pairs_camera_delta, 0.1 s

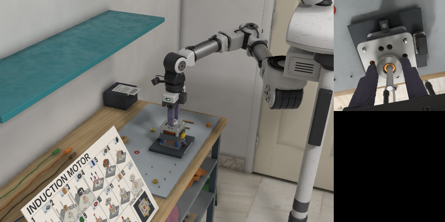R 23 31 1661, -3 89 45, 39 -41 83, 35. Base. Camera 1733, 2 -89 -46

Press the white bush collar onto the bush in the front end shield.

position x=+0 y=+5 z=+3 rotation rx=+0.0 ry=+0.1 rz=-0.1 grip=-11 | base forward=+0 left=+0 turn_left=+0.0
